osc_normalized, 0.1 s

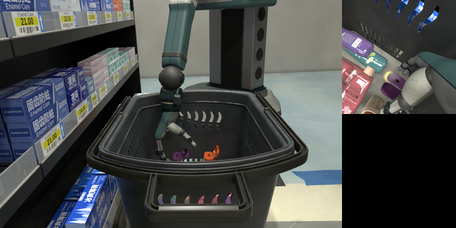R 580 276 227, -23 54 -81, 59 -59 -56, 89, tips 15 -5 124, 21 99 125, 4 98 125. Camera 1119 862 648, -62 -71 -34, -74 67 -5

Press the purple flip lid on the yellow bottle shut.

[0.005, 0.002, -0.040, 0.000, 0.000, 0.000, -0.82, 0.000, 0.000, 0.000, 0.000, 0.000, 0.000, 0.000, 0.000, 0.000]
